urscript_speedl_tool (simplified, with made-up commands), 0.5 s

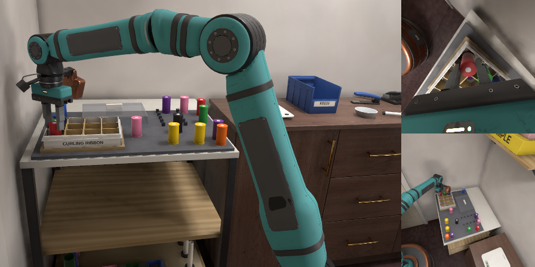R -414 394 1047, 0 100 0, -92 0 40, 34. Camera 481, 2 35 93, 100 -6 0

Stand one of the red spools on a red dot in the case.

speedl(in_tool([0.000, 0.000, 0.010, 0.00, 0.00, 0.00]), a=5)
rq_move(190)
